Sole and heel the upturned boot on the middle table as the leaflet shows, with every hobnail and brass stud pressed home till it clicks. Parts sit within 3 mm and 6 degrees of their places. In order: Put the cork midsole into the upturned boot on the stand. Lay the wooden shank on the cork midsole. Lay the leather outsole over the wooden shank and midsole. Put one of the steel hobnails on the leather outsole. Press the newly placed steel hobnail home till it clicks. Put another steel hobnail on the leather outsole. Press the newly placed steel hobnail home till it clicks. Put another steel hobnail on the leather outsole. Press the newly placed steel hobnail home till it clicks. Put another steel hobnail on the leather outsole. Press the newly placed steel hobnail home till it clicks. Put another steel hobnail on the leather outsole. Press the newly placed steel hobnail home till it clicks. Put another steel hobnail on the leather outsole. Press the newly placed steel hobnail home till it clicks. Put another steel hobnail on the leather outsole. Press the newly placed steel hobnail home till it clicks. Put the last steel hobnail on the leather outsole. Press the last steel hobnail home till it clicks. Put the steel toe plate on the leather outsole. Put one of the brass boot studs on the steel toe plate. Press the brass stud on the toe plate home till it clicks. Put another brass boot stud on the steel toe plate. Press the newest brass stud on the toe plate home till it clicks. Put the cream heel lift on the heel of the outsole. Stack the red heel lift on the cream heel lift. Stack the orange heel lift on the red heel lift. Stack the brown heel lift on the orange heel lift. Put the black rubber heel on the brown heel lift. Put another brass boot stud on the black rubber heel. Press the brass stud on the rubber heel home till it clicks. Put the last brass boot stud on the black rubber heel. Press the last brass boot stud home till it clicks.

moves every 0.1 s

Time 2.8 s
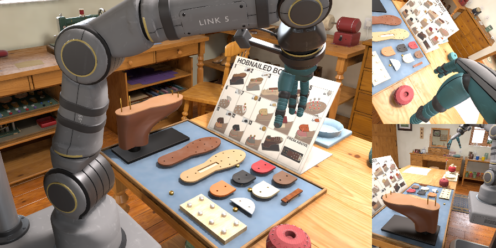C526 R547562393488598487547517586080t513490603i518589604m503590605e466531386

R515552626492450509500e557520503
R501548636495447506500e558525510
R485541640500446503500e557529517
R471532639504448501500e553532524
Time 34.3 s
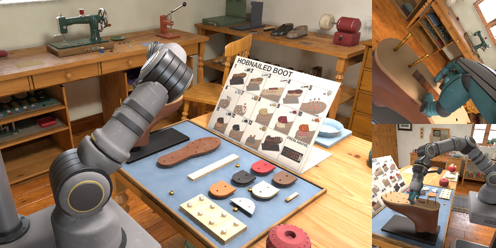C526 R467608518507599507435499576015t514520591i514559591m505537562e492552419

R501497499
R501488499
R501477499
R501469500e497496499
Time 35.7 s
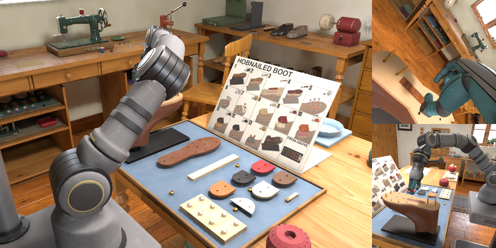C526 R467597518507599507435499576016t514520592i514560595m505536564e491550419

Rt501478513i501524513m498524537
Rt501475510i502524508m499546538
Rt499479503i502517501m499545525
Rt498489500i503508499m500533508
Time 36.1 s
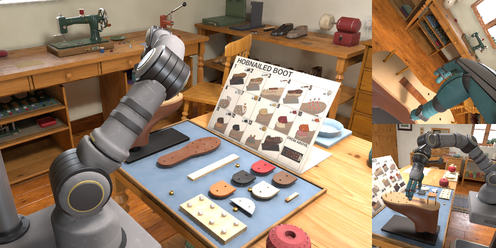C526 R467597518507599507435500576077t515493604i516587605m503578606e491550419

Rt498494499m500517500
hold
hold
R513499496499500501500t500502501i500498501m500498500
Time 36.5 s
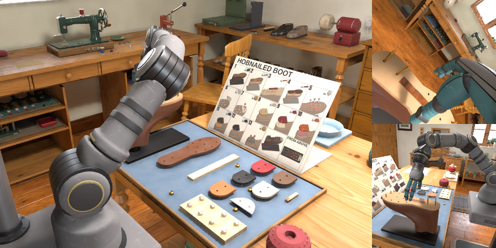C526 R467597518507599507435500576080t513490603i517589604m503590605e491550419

R527499493
R546498488498500502500m500498500
R560498485497500503500
R569497482496500504500
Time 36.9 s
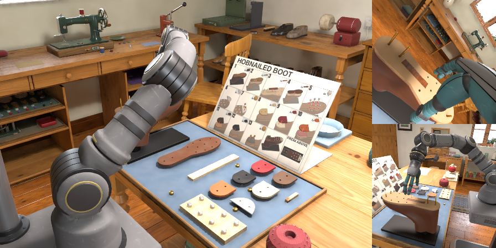C526 R480597515505600505435500576080t513492604i517587605m503587605e494552417

R573499481496500504500
R571508481497500504500
R565521482497500503500
R549541486497500503500
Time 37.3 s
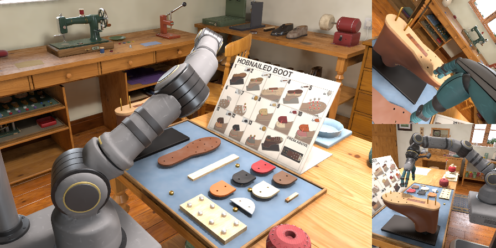C526 R500599510501600501435500576080t513492604i517587605m503587605e500558415

R532557490
R516568495e518528496
R507572497
R502571498
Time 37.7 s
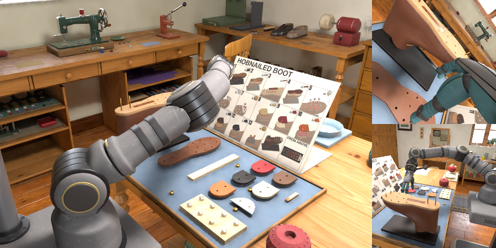C526 R506619508500600500435500576080t513492604i517587605m503587605e505566415

R500566498
R499556499
R500544499
R500528500
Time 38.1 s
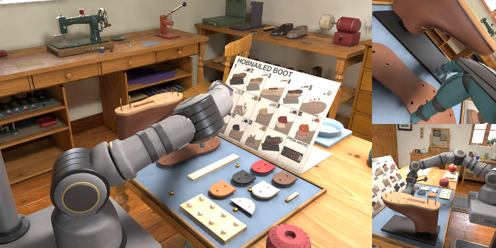C526 R506636508500600500435500576080t513492604i517587605m503587605e508573415

hold
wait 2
R500500499
hold
R500500499
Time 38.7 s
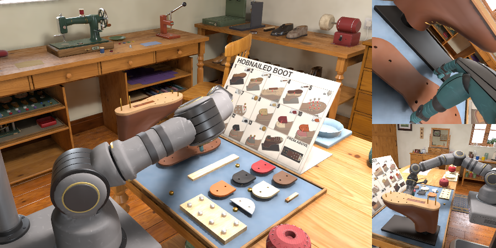C526 R506639508500600500435500576080t513492604i517587605m503587605e509575415

R500505500
R500511500
R500515500
R501515500
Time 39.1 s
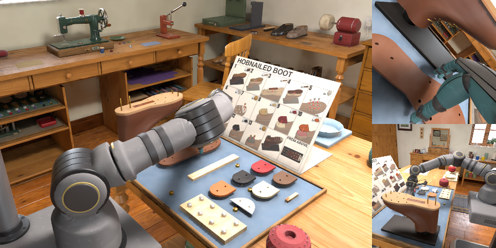C526 R506642508500600500435500576080t513492604i517587605m503587605e509576415

R501511500
hold
hold
R500500499t499504500i500497500m500497500
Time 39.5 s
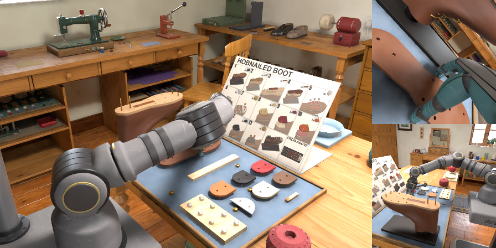C526 R506644508500600500435500576080t513492604i517587605m503587605e509578416

Rt499506500i500495500m500495500
Rt500506500i500495500m500495500
Rt500505500i500495500m500495500
Rt500506500i500495500m500495500
Rt500506500i500495500m500495500
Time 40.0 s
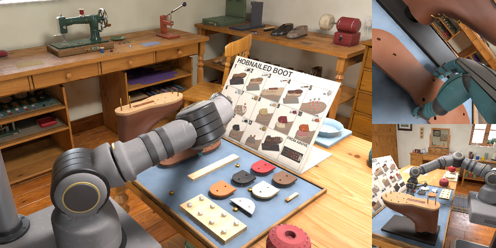C526 R506644508500600500435500576066t513500604i517578605m504581605e509577416

Rt500501500i501495500m500501500
Rt500505500i500498500m500499500
Rt500512501i500495501m500497500
Rt500519500i500491501m500494500
Rt500519500i500489501m500493500
Ri500488500m500492500
hold
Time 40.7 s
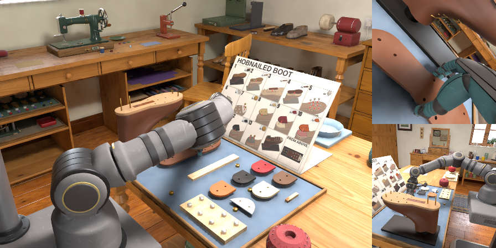C526 R506644508500600500435500576064t513502605i518577606m504581605e509577416

hold
R501496500t501518499
R501491499
R501480499
R500470499
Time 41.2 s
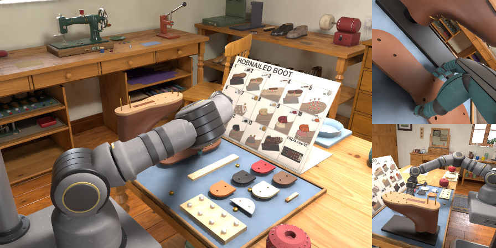C526 R506642508500600500435500576064t513502604i518576605m504581605e509576415

R499457500
R499447500
R499438501
R499432501
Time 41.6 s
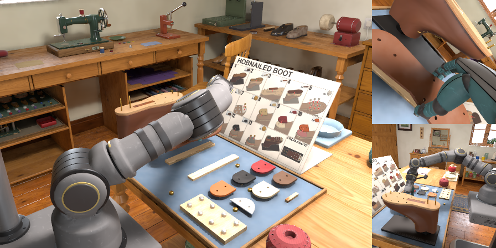C526 R506628508500600500435500576064t513502604i518576605m504581605e507570414

R498429501e488478501
R497427501
R495427501
R491429503
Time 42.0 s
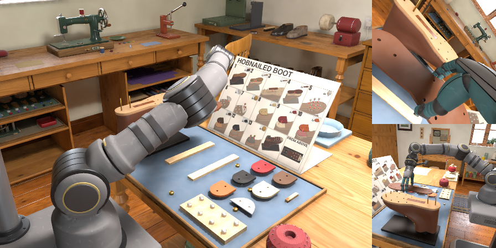C526 R505607508500600500435500576064t513502604i518576605m504581605e503563415

R478438509
R464451516
R449469522
R441485525
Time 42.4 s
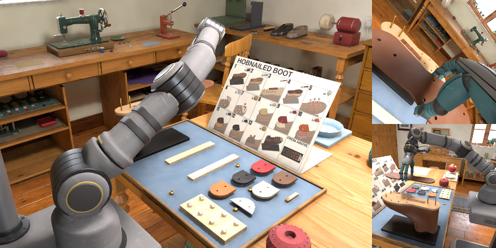C526 R497591512500600500435500576064t513502604i518576605m504581605e497558420

R437495526
R439501525
R449505521
R464508515
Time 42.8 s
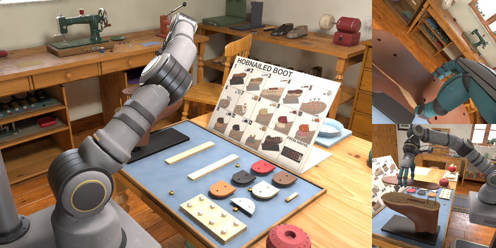C526 R478590520500600499435501576064t513502604i518576605m504581605e491556425

R479507508
hold
hold
hold
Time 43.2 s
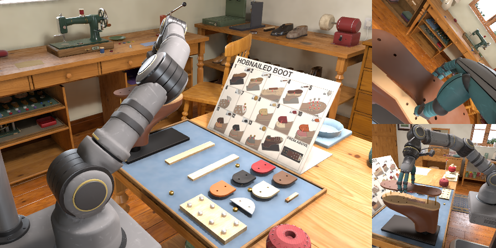C526 R473592522500600500435500576064t513502604i518576605m504581605e490556426

Rt502518500i498489500
hold
R501500499
R501503500e504503500
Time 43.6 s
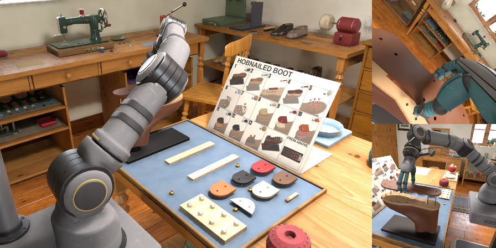C526 R473592522500600500435500576064t514502605i517576605m503580605e490556426

R500506500e505504499
R500509500
R500511499
R501512499t499518499i500489500m501494500
